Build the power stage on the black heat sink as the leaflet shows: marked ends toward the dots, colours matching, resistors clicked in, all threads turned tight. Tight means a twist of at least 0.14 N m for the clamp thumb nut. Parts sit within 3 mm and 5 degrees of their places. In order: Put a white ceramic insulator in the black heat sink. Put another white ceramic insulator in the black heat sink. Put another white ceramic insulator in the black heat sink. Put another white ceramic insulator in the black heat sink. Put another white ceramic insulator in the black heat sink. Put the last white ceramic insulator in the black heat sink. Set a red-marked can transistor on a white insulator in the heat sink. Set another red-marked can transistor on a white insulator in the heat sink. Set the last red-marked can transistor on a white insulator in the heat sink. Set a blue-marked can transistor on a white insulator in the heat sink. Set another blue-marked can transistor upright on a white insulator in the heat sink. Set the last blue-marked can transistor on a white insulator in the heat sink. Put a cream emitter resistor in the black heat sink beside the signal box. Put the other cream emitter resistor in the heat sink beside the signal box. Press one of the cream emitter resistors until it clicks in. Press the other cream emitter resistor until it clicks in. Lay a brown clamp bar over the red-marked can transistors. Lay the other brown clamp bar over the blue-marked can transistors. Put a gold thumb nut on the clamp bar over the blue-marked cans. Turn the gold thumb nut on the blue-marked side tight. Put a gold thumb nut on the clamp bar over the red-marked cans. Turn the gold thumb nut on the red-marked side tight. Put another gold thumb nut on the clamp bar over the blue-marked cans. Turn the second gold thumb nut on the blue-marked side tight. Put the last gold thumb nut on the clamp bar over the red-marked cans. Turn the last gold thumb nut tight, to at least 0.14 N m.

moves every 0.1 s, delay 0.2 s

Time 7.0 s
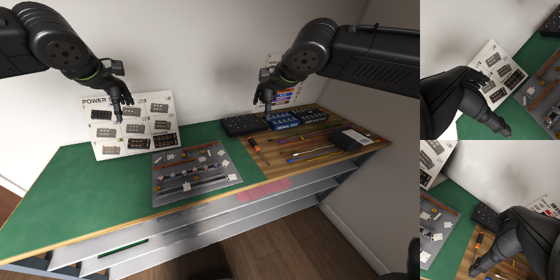C541 R540552351500600500487500599061t513489603i513589604m505537563r491534556l482533550e605519284 L438548343500600500513499401081t513510603i518411604m503410605r489410602l476412586e393510261

B517542468
B514535474
B511528479
B508521484
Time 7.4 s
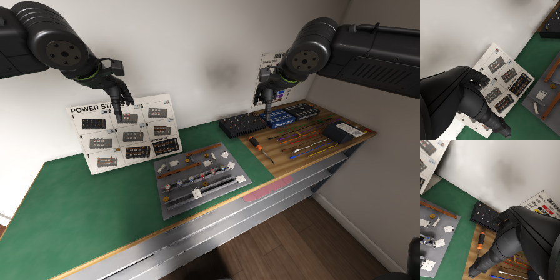C541 R541552351500600500487500599061t513489603i513589604m505537563r491534556l482533550e606519283 L438548343500600500513499401081t513510603i518411604m503410605r489410602l476412586e394510261

B505513490
hold
hold
hold
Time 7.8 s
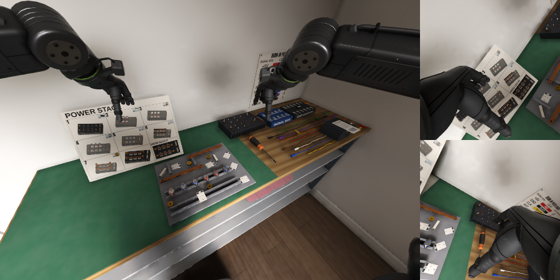C541 R541552351500600500487500599061t513489603i513589604m505537563r491534556l482533550e606519283 L438548343500600499513499401081t513510603i518411604m503410605r489410602l476412586e394510260

R498509503500503500500t500505501i500495501 L495502492
R493520509500506500500t500509500i500490498 L485507486
R488534515500511500500t500511495i500489495 L475511477
R485543519500514500500t500513489i500488488 L468514469
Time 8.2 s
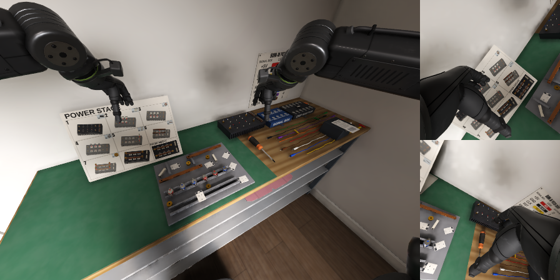C541 R540555352500600500490500599053t513494604i513583605m505537563r491534556l482533550e603519285 L436549341500600500513500401081t513510603i518411604m503410605r489410602l476412586e390511259

R485551522500517500500t501513492i500492495e474504528 L464516463
R484555523501518500500t501515499i501486498m500500498r500500498l501500499e469506531 L461517459
R484558525501519500500t500501497i500499496m501500500r500500499l501500500e465509533 L460519458
R483559525501519500500t499504498i500496498m500500499 L460519458
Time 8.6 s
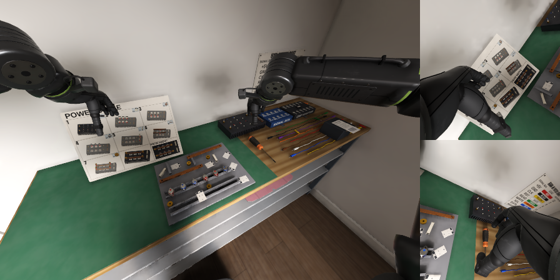C541 R535571360500600499508501600030t513510596i513569597m505537562r491534556l482533550e596521293 L425554330500600500513500401081t513510603i518411604m503410605r489410602l476412586e381520247

R483559526501519500500t500514495i501488496m500500498r500500498l500500498 L462518460
R483559525501519500500t499497497i499503498m500500501r500500501l500500501 L465517463
R484559524501518500500t500501499i500497496m500499500r500500499l500500499e457527530 L471513469
R486559523501517500500t500489499i499510499m500500502r500500501l500500501e457530527 L478510476
